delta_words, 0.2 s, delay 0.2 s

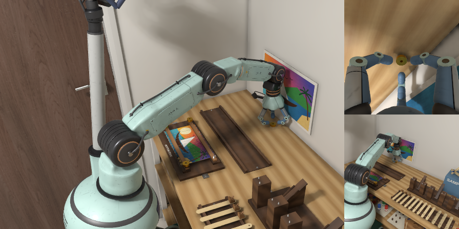R 365 887 1262, 7 100 3, 94 -7 32, 41, tips 0 -29 133, 25 14 132, -25 14 133. Base. Camera 1691, -5 54 84, 100 10 0

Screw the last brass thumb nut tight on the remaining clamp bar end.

R down 14 close 1t500500500i500500500m500500500
